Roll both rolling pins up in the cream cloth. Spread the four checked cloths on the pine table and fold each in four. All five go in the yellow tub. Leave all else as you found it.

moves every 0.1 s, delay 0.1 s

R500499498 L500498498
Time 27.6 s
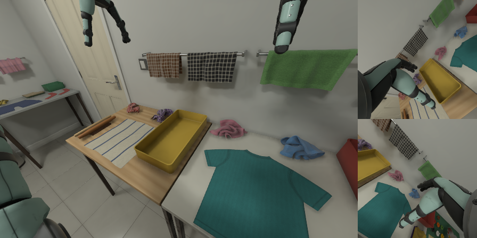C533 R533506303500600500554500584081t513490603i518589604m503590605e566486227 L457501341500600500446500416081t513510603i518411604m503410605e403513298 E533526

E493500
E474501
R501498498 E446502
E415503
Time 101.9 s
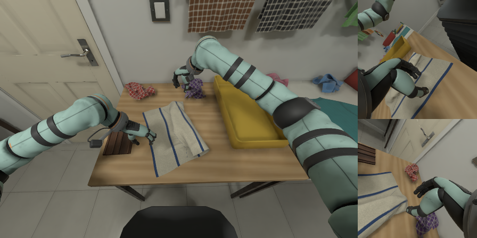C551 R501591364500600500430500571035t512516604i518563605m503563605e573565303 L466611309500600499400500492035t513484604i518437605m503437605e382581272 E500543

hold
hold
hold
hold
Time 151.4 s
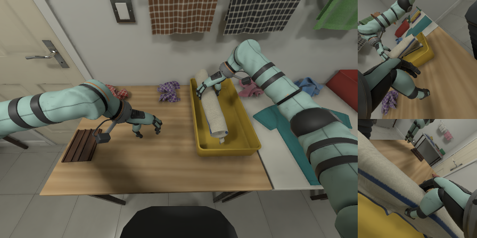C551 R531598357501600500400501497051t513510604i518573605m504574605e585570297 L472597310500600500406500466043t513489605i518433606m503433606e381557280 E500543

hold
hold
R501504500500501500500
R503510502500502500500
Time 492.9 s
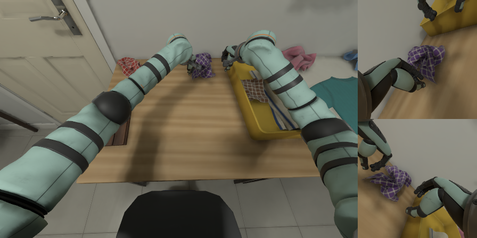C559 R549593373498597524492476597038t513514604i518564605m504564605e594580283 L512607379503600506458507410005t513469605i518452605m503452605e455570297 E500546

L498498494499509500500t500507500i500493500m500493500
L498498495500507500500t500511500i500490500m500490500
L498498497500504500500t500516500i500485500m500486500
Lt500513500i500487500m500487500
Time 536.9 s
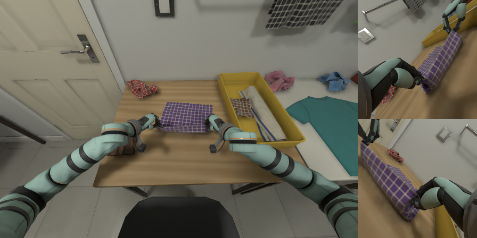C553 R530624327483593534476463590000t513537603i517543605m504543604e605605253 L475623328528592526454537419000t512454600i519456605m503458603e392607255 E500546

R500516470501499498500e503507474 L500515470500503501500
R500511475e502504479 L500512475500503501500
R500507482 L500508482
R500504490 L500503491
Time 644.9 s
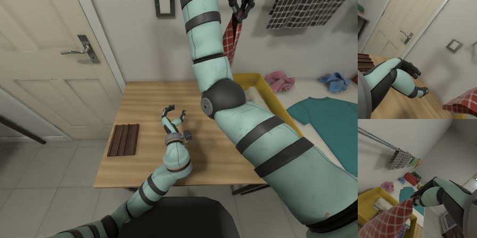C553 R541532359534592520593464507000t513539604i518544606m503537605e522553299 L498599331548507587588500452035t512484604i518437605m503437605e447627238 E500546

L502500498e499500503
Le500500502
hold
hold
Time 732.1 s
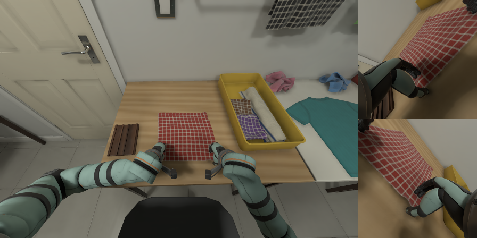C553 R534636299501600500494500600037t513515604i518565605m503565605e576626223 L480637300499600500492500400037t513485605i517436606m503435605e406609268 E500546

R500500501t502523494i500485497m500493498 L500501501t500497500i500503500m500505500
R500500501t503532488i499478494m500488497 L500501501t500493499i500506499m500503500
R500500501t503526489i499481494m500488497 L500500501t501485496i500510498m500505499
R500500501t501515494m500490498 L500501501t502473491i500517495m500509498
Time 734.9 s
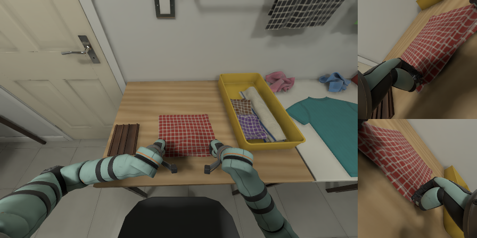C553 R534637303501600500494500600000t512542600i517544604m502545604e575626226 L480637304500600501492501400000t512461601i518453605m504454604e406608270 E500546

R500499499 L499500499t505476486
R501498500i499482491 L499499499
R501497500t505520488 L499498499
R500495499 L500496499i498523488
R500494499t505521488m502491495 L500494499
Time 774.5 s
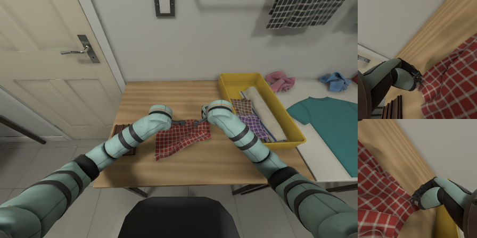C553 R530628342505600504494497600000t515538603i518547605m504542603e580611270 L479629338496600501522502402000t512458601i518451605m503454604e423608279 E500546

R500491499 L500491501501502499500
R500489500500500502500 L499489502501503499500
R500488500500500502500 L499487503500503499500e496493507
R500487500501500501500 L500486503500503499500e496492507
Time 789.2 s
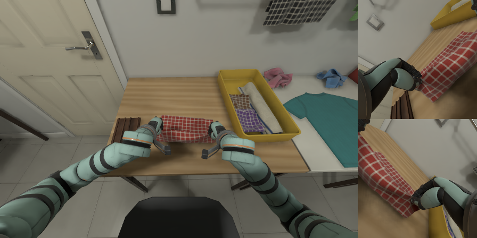C553 R532620317498597523499477597000t515538603i518547605m504542603e584621245 L479618321505597523488523404000t511459601i518453605m503454604e408611267 E500546

R501499510503502499500 L501498513503501500500
R501500510503502499500e502496508 L501500514503501501500
R500501511503502499500e503496508 L501502514503501501500
R500502511503502500500e502497507 L501503514503501500500
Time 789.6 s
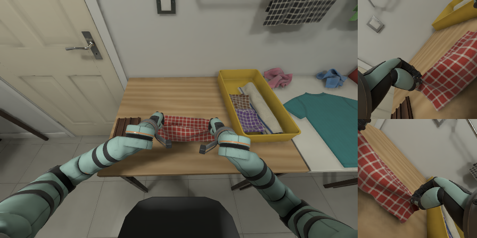C553 R532620322500596527502473596000t515538603i518547605m504542603e584620248 L479618328504596526486526405000t511459601i518453605m503454604e408608271 E500546

R501502511503502500500e502497506 L500503513503500500500
R501502510503502499500e502497506 L501503513504500500500
R500503510503502499500 L501503512504500500500
R501504510503501500500 L501505512503500499500
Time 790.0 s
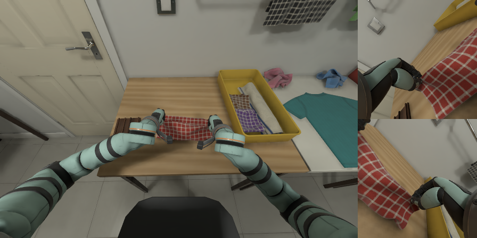C553 R533622327502595531505469595000t515538603i518547605m504542603e585619251 L480620334504595531486531406000t511459601i518453605m503454604e407606273 E500546

R501504510503501500500 L501506512503501499500
R501505510503502500500 L501507511503500500500
R500506510504502500500 L500508510503500500500
R500505507 L500507508503500499500
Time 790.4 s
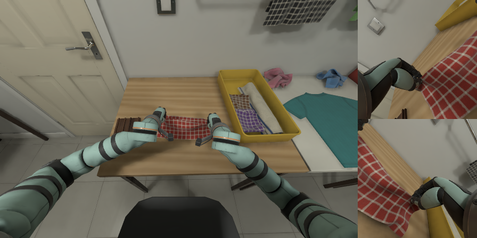C553 R533624332503594535507465593000t515538603i518547605m504542603e586618252 L480624340505594535486535407000t511459601i518453605m503454604e407605274 E500546

R500503505502500500500 L500504505502500499500
R500501502 L500502502e499497503
hold
hold
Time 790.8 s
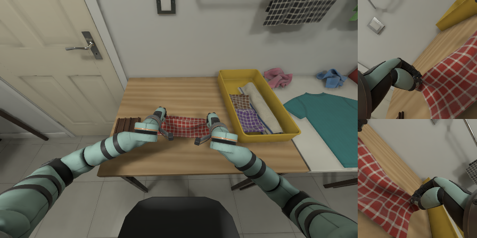C553 R533626335503593537507462592000t515538603i518547605m504542603e586617253 L480626343506593537486537408000t511459601i518453605m503454604e407605275 E500546

hold
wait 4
R500501500 L500500499
R500503500 L500503500
R500504500499500500500 L500505501499499500500
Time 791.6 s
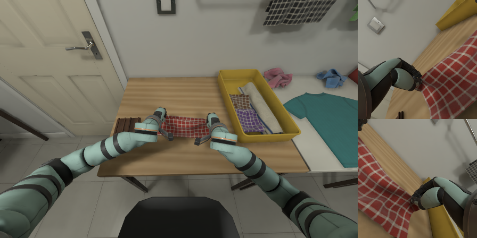C553 R533627335503593537507462592000t515538603i518547605m504542603e587617253 L480626342506593537486537408000t511459601i518453605m503454604e407604275 E500546

R500505501498500501500 L500506501
R500506501498500501500 L500506501498499500500
R500505501498500500500 L500505502497499501500
R500504502497501500500 L500504502497499501500
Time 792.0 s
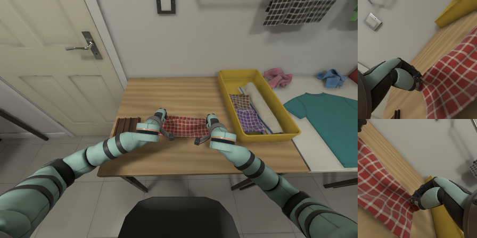C553 R533630335503594535507465593000t515538603i518547605m504542603e587617253 L480630343505594534487535407000t511459601i518453605m503454604e408605275 E500546

R500503502495501500500 L500503502496499501500
R500503503494501500500e496498509 L500503503494499501500
R501502504493501500500 L500503503493499501500
R501503503492501499500 L500502503493499502500
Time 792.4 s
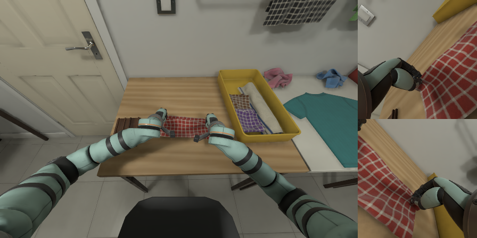C553 R533632337503596527509473596000t515538603i518547605m504542603e585617255 L480632345503596527488527404000t511459601i518453605m503454604e410605276 E500546

R500502502492501499500 L501502503492500502500
R500501502493500500500 L501502503492500502500
R500501502493500500500 L500501502493499501500
R500501502493501500500 L500501502493499501500e505495508
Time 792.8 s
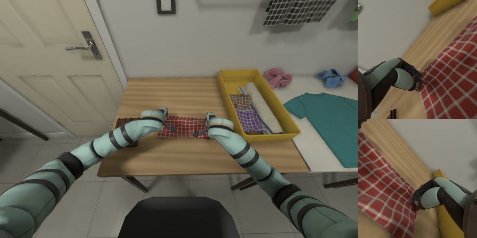C553 R533634338504599517509483598000t515538603i518547605m504542603e582617258 L481634346500599517488517402000t511459601i518453605m503454604e413604279 E500546

R500501501493500500500 L500501502494499501500
R500501501495500499500 L500500501495499501500
R500500500496500499500 L500500500496499501500
hold
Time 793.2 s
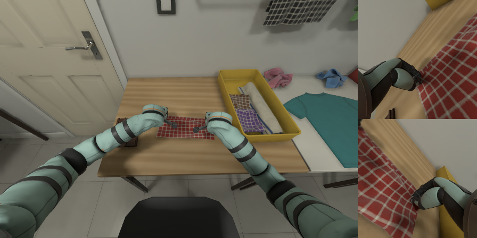C553 R534635338504600506510494599000t515539603i518547605m504542603e578617261 L481635347498600506490506401000t511459601i518453605m502454604e415602282 E500546

hold
hold
hold
hold
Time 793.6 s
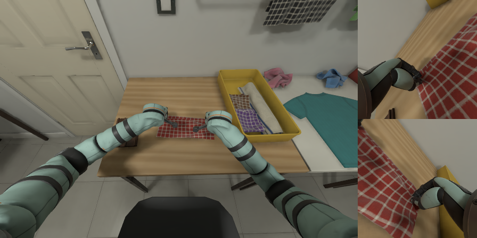C553 R534635338504600505510495599000t515539603i518547605m504542603e578617261 L481635347498600506490505401000t511459601i518453605m502454605e415602282 E500546

hold
hold
hold
hold
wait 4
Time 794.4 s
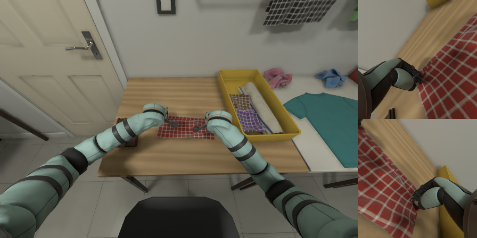C553 R534635338504600505510495599000t515539603i518547605m504542603e578617261 L481635347498600506490505401000t511459601i518453605m502454605e415602282 E500546

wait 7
Li498521489
hold
hold
hold
hold
R500496499502500501500 L500496498502500499500
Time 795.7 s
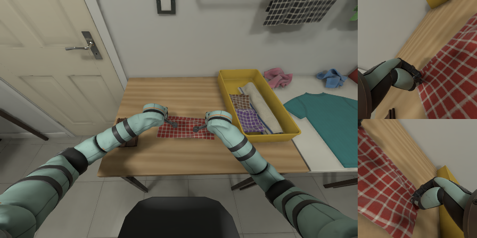C553 R534635338504600505510495599000t515539603i518547605m504542603e578617261 L481635347498600506490505401000t511459601i519454605m502453605e415602282 E500546

R499494498504500501500 L500494497504500499500
R499492496506500500500 L500492496506501499500
R500490495508500500500 L500492496507501498500
R500490495509500501500 L500491495508500498500
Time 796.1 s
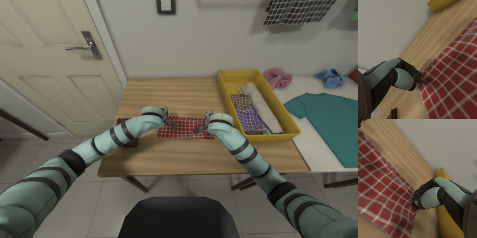C553 R533633338504599512510488599000t515539603i518547605m504542603e579617260 L481633346500599512489512401000t511459601i519454605m502454605e414603281 E500546

R500491495509500501500 L499491494509500498500
R500491494508500500500 L499493494508501498500
R499491494508500500500 L500493494508501499500
R500491494509500500500e510498495 L500493493509501499500
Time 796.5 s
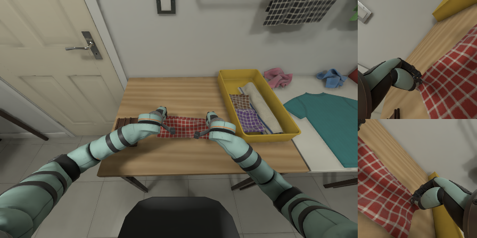C553 R533629336503597525510475596000t515538603i518547605m504542603e582618256 L480630344503597525489525404000t511459601i519454605m503454605e411604278 E500546

R500492494510500499500 L500494492510501499500
R500492494510500499500 L500494492510501499500e492502492
R500492493510500499500 L499495491510501499500e492501492
R499493493509500499500 L499495492509500499500e493502492
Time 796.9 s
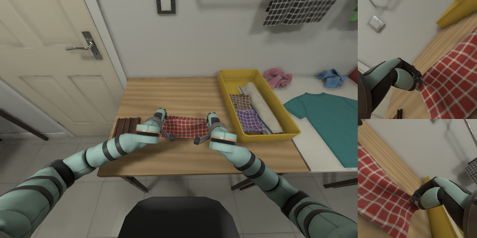C553 R533626334504592539509461592000t515538603i518547605m504542603e586618253 L480627342505592539488539409000t511459601i519454605m503454605e408606274 E500546

R500495493507500500500 L499497492507500499500e496503493
R500497493 L500498493
R500500494501500500500 L500500494
R500504494 L500503493
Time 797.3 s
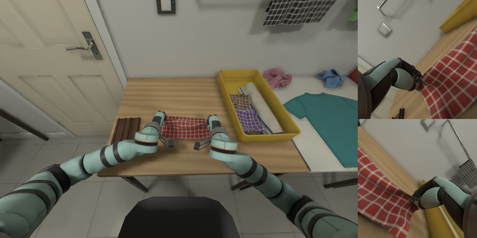C553 R533624332504588546509453588000t515538603i518547605m504542603e588618250 L480627339506588546488547412000t511459601i519454605m503454605e405607271 E500546

R499507493 L499505493
R499507493 L499505494
R500507494 L500505494
R500507494 L500505495
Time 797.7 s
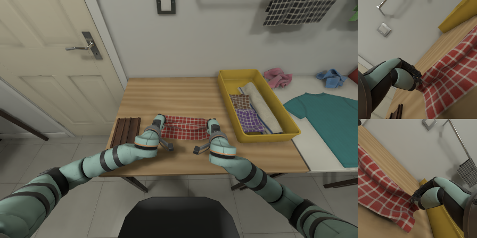C553 R533628329505588547509453588000t515538603i518547605m504542603e589618247 L480629337506588546488547412000t511459601i519454605m503454605e405608269 E500546

R500507494498500500500 L499505495499500500500
R500506495496500500500 L499505495497500500500
R499506495495500500500 L500504496495500501500
R499507495495500500500 L500504496494499501500
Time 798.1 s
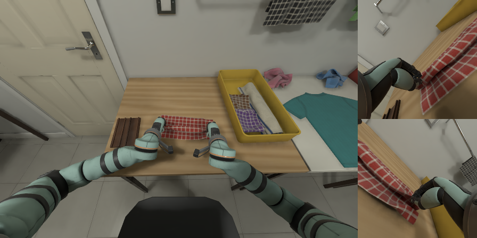C553 R533631327504590543509457590000t515538603i518547605m504542603e589619245 L480632335506590543488544411000t511459601i519454605m503454605e405609267 E500546

R500506495494500501500 L500504496494499501500
R500504496494500501500 L500503497494499500500
R500503498496500500500 L500501498496499500500
R500501499498500500500e501499504 L500500498498500501500
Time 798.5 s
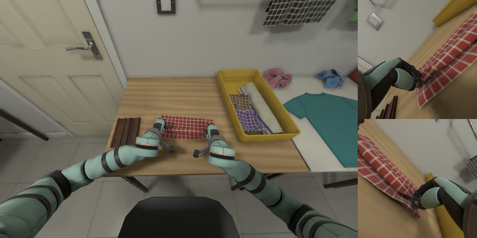C553 R533634325504594535509465593000t515538603i518547605m504542603e587620244 L480635333505594535489535407000t511459601i519454605m503454605e406610267 E500546

hold
hold
hold
R500496500499500500500 L500495500
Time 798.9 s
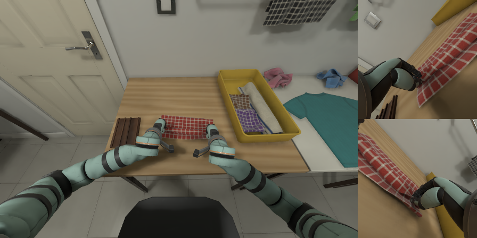C553 R533635325504594534509466593000t515538603i518547605m504542603e587619245 L480635333504594534489534407000t511459601i519454605m503454605e407610267 E500546

R500493501 L500492501499500500500
R500490504498500500500 L500491504498500500500e501495508
R500489507497500500500 L500490506497500500500e502494511
R501490509497500501500 L501490508496500500500e504494511
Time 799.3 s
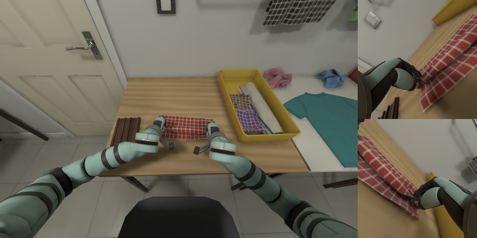C553 R533632327504595531509468594000t515538603i518547605m504542603e586620247 L480632335504595532489532406000t511459601i519454605m503454605e407609269 E500546

R502492510496500501500 L502491510496500500500
R501494510496500500500 L501494510497500501500
R501496510497500500500 L501497511497500500500
R501497511 L501498512498500500500
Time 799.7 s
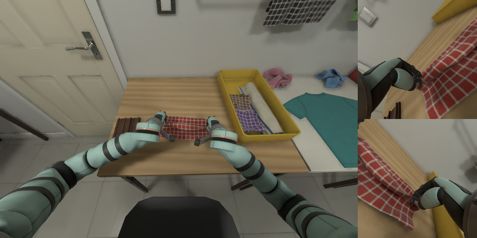C553 R533630331503597526510474596000t515538603i518547605m504542603e584619251 L480630339503596526488527404000t511459601i519454605m503454605e409607273 E500546

R501498512499500500500 L501498512499500500500
R501500512 L501499511499500500500
R501501512 L501501511
R502503510 L501503510
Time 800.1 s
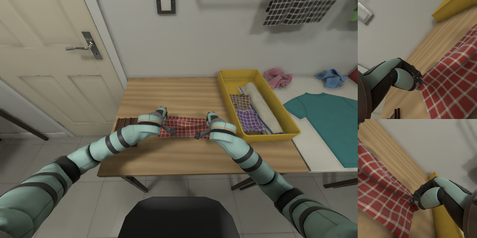C553 R534630337502597524510476597000t515539603i518547605m504542603e583618256 L481630344503597524488524404000t511459601i519454605m503454605e411605277 E500546

R502504508500500500500 L501505508
R501506503498500500500e502497505 L501506503498500500500
R499508498496500501500 L500507498496500501500
R499507496495500501500 L499506496495500501500
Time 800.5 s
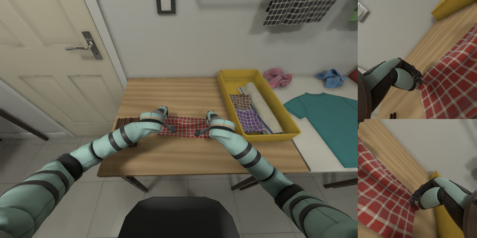C553 R534633340502598522510478597000t515539603i518547605m504542603e583617258 L481633347503598522488522403000t511459601i519454605m503454605e412604278 E500546

R499504496494500500500 L500504496495500500500
R499501497 L500501497496500500500
hold
hold
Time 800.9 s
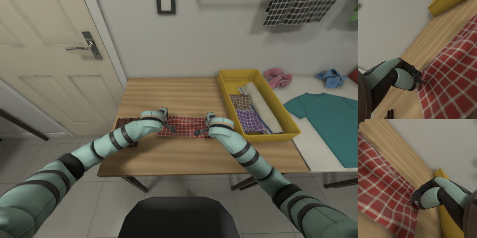C553 R534635338502599516510484598000t515539603i518547605m504542603e582617258 L481635346502599515488515402000t511459601i519454605m503453605e413604279 E500546

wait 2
R500496498 L500496498
R500492498 L499492497501500500500e498497502
R500489497501500500500 L499489497502499500500e497497502
R499487497503500500500 L499488497503499500500
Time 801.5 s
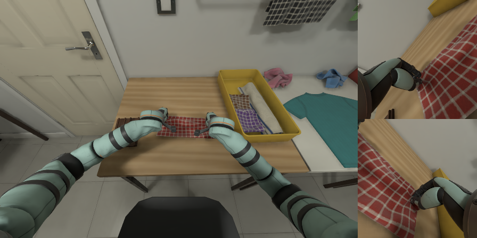C553 R534634338502599516510484598000t515539603i518547605m504542603e581617258 L481634345502599515488516402000t511459601i519454605m503453605e412604279 E500546

R500485497504500500500 L500487497503500500500
R500485497504500500500 L500486497504500500500
R500486498505500499500 L500487497505500499500
R500487499505500499500 L500488499505500499500
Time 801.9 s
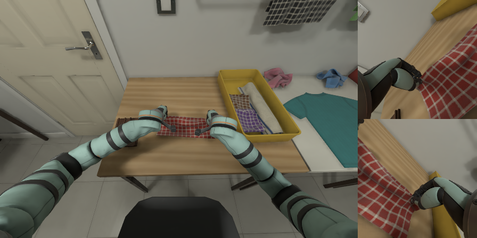C553 R534628337502598521510479597000t515539603i518547605m504542603e581617258 L481628345502598521489521403000t511459601i519454605m503454605e412604279 E500546

R500487503505500500500 L500488502505500500500
R500488507505500500500e505495508 L500490505505500500500
R501491510505500499500 L501493508505500500500
R501495511504500499500 L501496509504500500500
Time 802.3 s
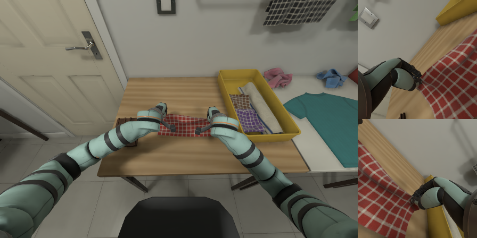C553 R534623339503596528510472595000t515539603i518547605m504542603e582616259 L481624346503596528489528405000t511459601i519454605m503454605e411603279 E500546

R501497511503500500500 L501498509503500499500
R501497511503500500500 L501499509503500499500
R501498512 L501499509
R502499512501500500500 L501500510501500500500
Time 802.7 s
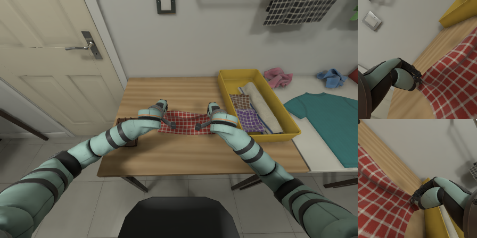C553 R534621345504594533510467594000t515539603i518547605m504542603e583615262 L482623351504594533489533406000t511459601i519454605m503454605e412602280 E500546

R502500512 L501502510501500500500
R501501511 L501504509e502494506
R501501508 L501504506
R500501505 L500502504
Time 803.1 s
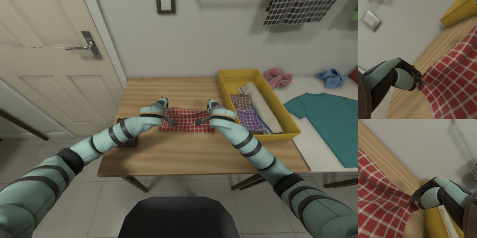C553 R535622350504594534510466594000t515539603i518547605m504542603e583613265 L482625355504594534489534407000t511459601i519454605m503454605e413601282 E500546

R500500502
L500499500
hold
hold
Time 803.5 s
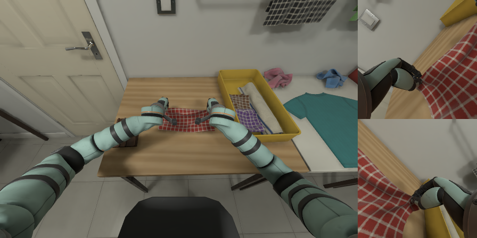C553 R535623352504594534510466594000t515539603i518547605m504542603e583612266 L482626357504594534489534407000t511459601i519454605m503454605e413600283 E500546

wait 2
R500500500 L500500499
R500501501 L500502500
R500502500 L500504500
R500503499 L500505499
R500503497 L500505498
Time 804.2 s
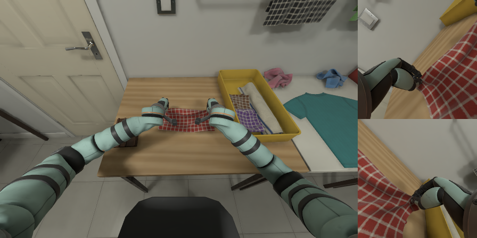C553 R535624353504594534509466594000t515539603i518547605m504542603e583612266 L482627357504594534489534407000t511459601i519454605m503454605e413601283 E500546

R499503495 L499504497
R499503494 L499503495
R499502492 L499503494
R499502492 L499502494
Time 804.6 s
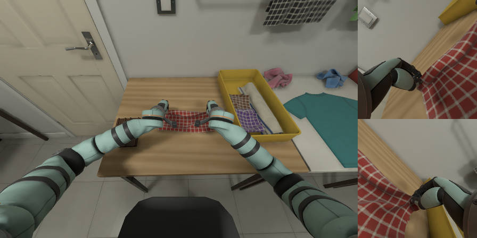C553 R535626351504594534510466594000t515539603i518547605m504542603e584613264 L482630356504594534489534407000t511459601i519454605m503454605e413602281 E500546

R499502493 L500501494
R499502493499500500500e503500498 L500501494499500500500
R500502492 L500501494
R500502493499500500500 L499501494499500500500
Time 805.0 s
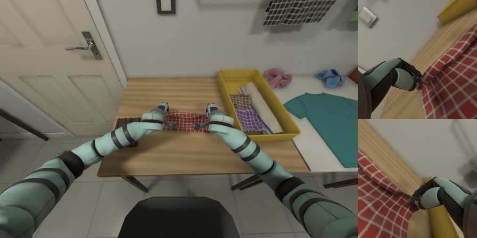C553 R535628348503594533510467594000t515539603i518547605m504542603e584614263 L482632354504594533489534406000t511459601i519454605m503454605e413603280 E500546

R499502493498500500500 L499501494498500500500
R499503493498500500500 L499501495498500501500
R499503493498500500500 L499501495498500501500
R499502494498500500500 L500500495498500500500
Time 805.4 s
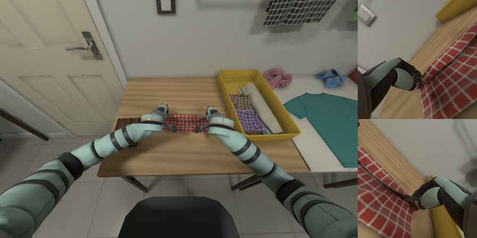C553 R535630345503595531510469595000t515539603i518547605m504542603e584615261 L482633352504595531489531406000t511459601i519454605m503454605e412604279 E500546

R500502494498500500500 L500500495498500500500
R500503493498500501500 L500501495498500500500
R499503493498500501500 L500500495497500500500
R499503494497500500500 L499500496497500500500
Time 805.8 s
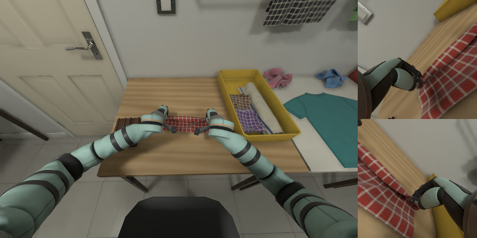C553 R534631343503596528510472596000t515539603i518547605m504542603e584616259 L482634350503596528489528405000t511459601i519454605m503454605e412604278 E500546

R500503494496500500500 L499500496497500500500
R500503495496500500500 L499500496496500501500
R499504495495500500500 L500500497495500501500
R499503495495500501500 L500500498495500501500
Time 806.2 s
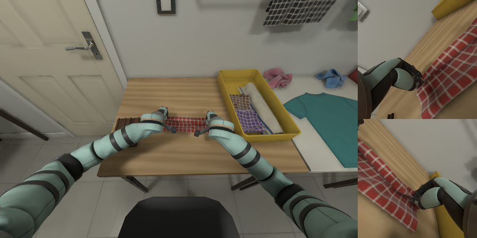C553 R534634340502597523510477597000t515539603i518547605m504542603e583617258 L481634348503597523489523403000t511459601i519454605m503454605e412604279 E500546

R500501496497500501500 L500500498496500500500
R500500498498500500500
R500499499
hold
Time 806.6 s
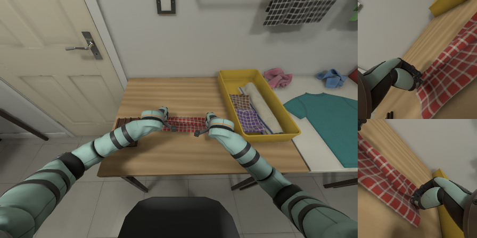C553 R534635339502599517510483598000t515539603i518547605m504542603e582617258 L481635347502598517489517402000t511459601i519454605m503454605e413604279 E500546

hold
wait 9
R499493501 L500491500e499495505
R499486504 L499483501
R498480507501499501500e498495512 L498477502
